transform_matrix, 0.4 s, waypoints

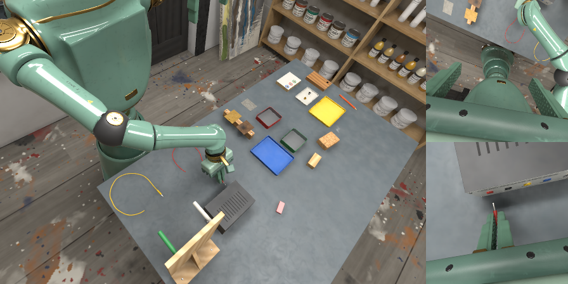R 609 -22 32, 36 -7 -93, -17 -98 0, 4. L 402 89 537, 0 0 -100, 0 -100 0, 110. Camera 709 -380 826, -23 50 -84, 80 58 13
right matrix: 0.915 -0.175 0.363 0.609 -0.161 -0.985 -0.068 -0.022 0.370 0.004 -0.929 0.032; gripper: 0.004
left matrix: 1.000 0.000 -0.001 0.402 0.000 -1.000 0.000 0.089 -0.001 0.000 -1.000 0.537; gripper: 0.110

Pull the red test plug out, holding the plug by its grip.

right matrix: 0.917 -0.166 0.363 0.606 -0.154 -0.986 -0.063 -0.021 0.368 0.002 -0.930 0.018; gripper: 0.000
left matrix: 1.000 0.000 0.000 0.402 0.000 -1.000 0.000 0.088 0.000 0.000 -1.000 0.537
